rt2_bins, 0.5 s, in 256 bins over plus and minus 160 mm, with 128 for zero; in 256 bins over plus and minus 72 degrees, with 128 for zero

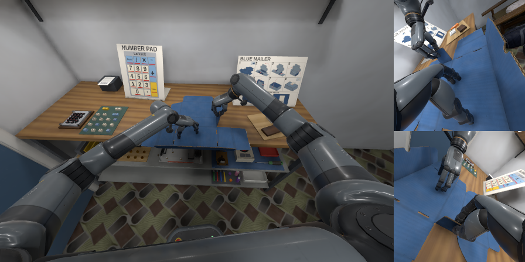R 679 -185 923, 3 0 -100, 25 97 1, 0, tips 17 34 123, 24 49 124, 6 50 125, -13 40 60. L 586 -5 877, 0 -2 -100, -34 94 -2, 86, tips 17 6 123, 28 -96 125, 6 -97 123, -13 -40 65. Base. Head -6 49. Camera 124 -7 1434, 65 -7 -76, -10 -100 0

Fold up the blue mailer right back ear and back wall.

0 93 132 141 124 107 129 255 128 128 128 128 128 128 128 128 128 128 129 125 129 128 127 128 128 128 64 128 128 128 128 128 128 128 128 128 128 128 128 128 128 128 128 128
